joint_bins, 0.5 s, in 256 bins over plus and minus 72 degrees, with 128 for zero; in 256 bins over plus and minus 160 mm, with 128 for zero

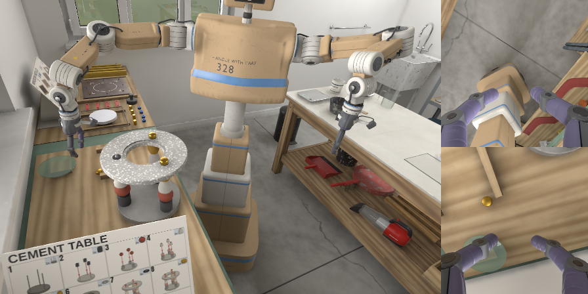R joints 98 57 -128 59 -64 18 85, 387 -587 985, 0 -3 -100, 99 16 0, 43, tips 0 -30 146, 0 30 146. L joints 128 56 -128 119 -75 15 -58, 332 378 1103, 0 -1 -100, 90 -43 1, 42, tips 0 29 146, 0 -29 146. Torso joints 638. Base. Camera 1157 -24 1634, -81 -2 -59, -9 99 8

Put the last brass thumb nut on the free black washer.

99 143 148 138 141 115 161 86 128 128 128 128 128 128 128 128 128 128 128 128 128 85 128 128 128 128 128 128 127 128 128 128
